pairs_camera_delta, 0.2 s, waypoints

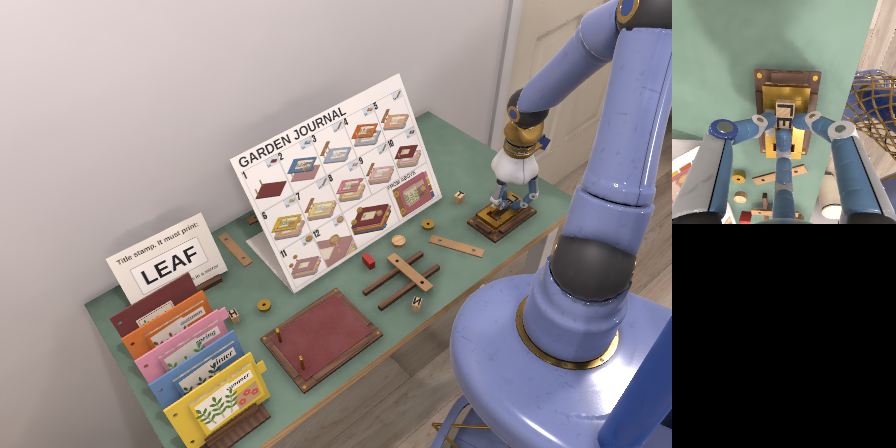R 371 -48 1204, 7 66 75, 17 73 -66, 14, tips 0 -19 146, 15 10 146, -7 3 141. Base. Camera 908, -8 -69 -72

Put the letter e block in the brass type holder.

position x=+0 y=+0 z=+0 rotation rx=-0.1 ry=+0.0 rz=+0.0 grip=+5 thumb thumb_x=+0 thumb_y=-2 thumb_z=-1 index index_x=+4 index_y=+2 index_z=+1 middle middle_x=-2 middle_y=+1 middle_z=+0 | base forward=+0 left=+0 turn_left=+0.0
